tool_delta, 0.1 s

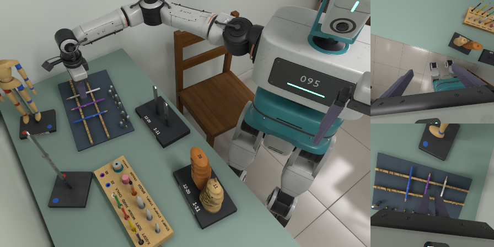R -409 810 763, -12 99 5, -54 -11 84, 16. L 330 466 283, 0 100 0, -86 0 51, 128. Base. Camera 884, 0 80 60, 100 0 0

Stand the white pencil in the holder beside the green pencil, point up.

R493530509490492509500 B500500500
